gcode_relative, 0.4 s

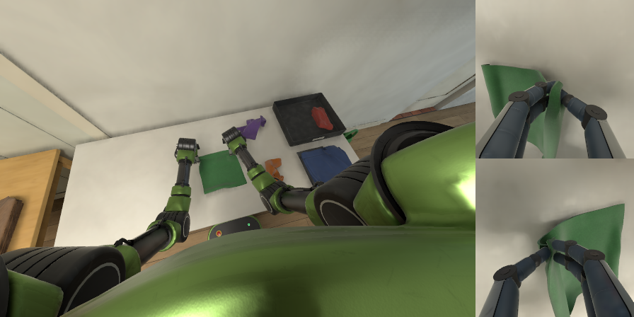R 551 -104 92, -13 0 -99, -99 6 13, 2, tips 0 -15 144, 12 4 145, -12 4 147. L 553 114 92, -13 0 -99, 99 4 -13, 0, tips 0 6 145, 12 -3 147, -12 -2 147. Base. Camera 94 -16 955, 42 -12 -90, -26 -97 0

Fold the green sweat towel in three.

T1 G91 G1 X33.4 Y-0.5 Z-25.5 A0.0 B3.5 C0.1 S0.0
T2 G91 G1 X33.4 Y-0.8 Z-25.4 A0.1 B3.4 C0.0 S0.2
